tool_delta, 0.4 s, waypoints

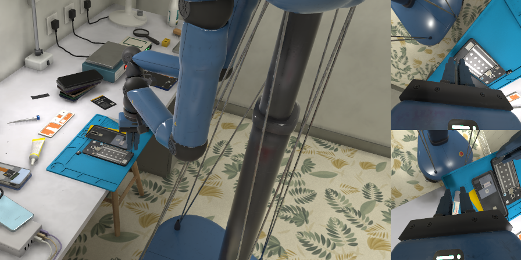R -80 939 1324, 22 88 -42, -52 -26 -81, 22. L -91 941 1163, 0 100 0, -98 0 -20, 13. Base. Camera 989, 8 59 80, 99 -13 0

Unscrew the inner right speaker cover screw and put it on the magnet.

R500500500 L501500501500500603500 B500500500
